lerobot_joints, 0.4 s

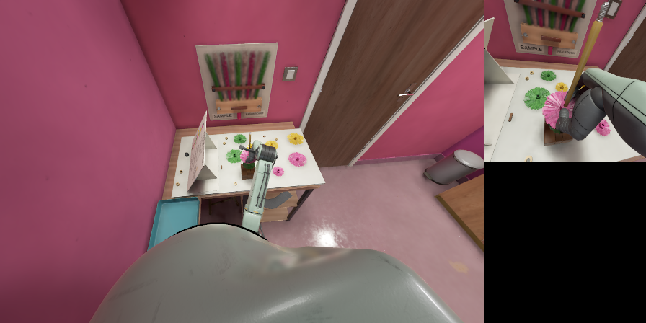R joints 42 15 104 15 -80 16, 581 -323 190, 28 27 -92, 68 -74 -1, 7, tips 23 37 129, 24 72 131, 8 54 78, -13 51 69. Torso joints 730. Base. Head -27 53. Camera 96 -34 901, 53 -27 -80, -45 -89 0
{"j1.pos": 42.0, "j2.pos": 14.9, "j3.pos": 104.5, "j4.pos": 14.9, "j5.pos": -79.6, "j6.pos": 15.9, "grip.pos": 6, "thumb_x.pos": 22.8, "thumb_y.pos": 36.6, "thumb_z.pos": 128.7, "index_x.pos": 24.4, "index_y.pos": 71.7, "index_z.pos": 130.7, "middle_x.pos": 8.2, "middle_y.pos": 53.9, "middle_z.pos": 77.9, "ring_x.pos": -13.5, "ring_y.pos": 50.6, "ring_z.pos": 69.3, "t1.pos": 729.5, "forward.pos": 0.0, "left.pos": 0.0, "turn_left.pos": 0.0, "pan.pos": -26.9, "tilt.pos": 53.4}

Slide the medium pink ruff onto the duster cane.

{"j1.pos": 41.9, "j2.pos": 12.7, "j3.pos": 99.8, "j4.pos": 15.1, "j5.pos": -72.6, "j6.pos": 14.2, "grip.pos": 7, "thumb_x.pos": 22.8, "thumb_y.pos": 35.6, "thumb_z.pos": 128.6, "index_x.pos": 24.5, "index_y.pos": 72.7, "index_z.pos": 130.7, "middle_x.pos": 8.2, "middle_y.pos": 53.1, "middle_z.pos": 79.2, "ring_x.pos": -13.5, "ring_y.pos": 49.9, "ring_z.pos": 70.5, "t1.pos": 729.6, "forward.pos": 0.0, "left.pos": 0.0, "turn_left.pos": 0.0, "pan.pos": -26.9, "tilt.pos": 53.4}
